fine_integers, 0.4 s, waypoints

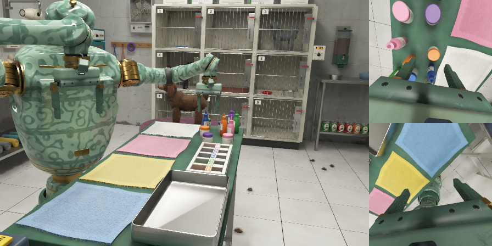R 453 -131 237, 0 0 -100, 0 -100 0, 110. L 284 558 134, 1 0 -100, -81 -58 -1, 72. Base. Camera 1302 -501 430, -72 65 -24, 66 75 3
45299,-13114,23675,31411,5,-21,11000,28405,55751,13370,-27922,14370,-167,7166,0,0,0

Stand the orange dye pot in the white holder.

45305,-13124,23666,31413,5,-16,11000,27603,55120,8621,-27866,14348,-247,6766,9,5,-4
